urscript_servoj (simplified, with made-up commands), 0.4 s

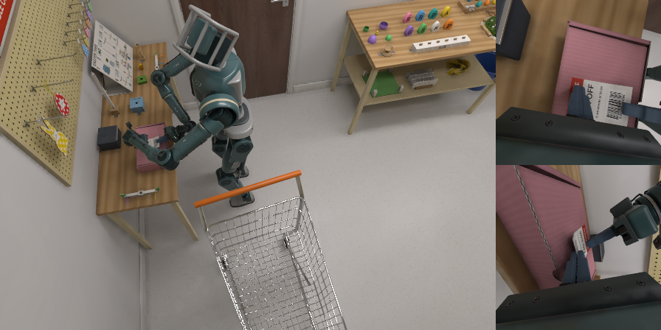R joints 68 -5 -130 98 2 -100 40, 416 48 881, 93 3 -37, 37 1 93, 0. L joints 68 25 -88 75 90 -59 -45, 512 39 880, -1 -42 -91, -100 0 0, 0. Torso joints 472. Base. Camera 39 1155 2412, -5 -49 -87, -98 18 -4
right: servoj([1.1945, -0.0899, -2.2674, 1.7025, 0.0408, -1.7488, 0.6904])
right: rq_move(254)
left: servoj([1.1810, 0.4400, -1.5330, 1.3142, 1.5732, -1.0379, -0.7903])
left: rq_move(255)
set_torso([0.472])
set_base([0.000, 0.000, 0.0000])

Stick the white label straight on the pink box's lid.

right: servoj([1.1962, -0.0874, -2.2570, 1.7228, 0.0465, -1.7592, 0.6877])
right: rq_move(234)
left: servoj([1.1734, 0.4332, -1.5358, 1.3005, 1.5712, -1.0335, -0.7961])
left: rq_move(254)
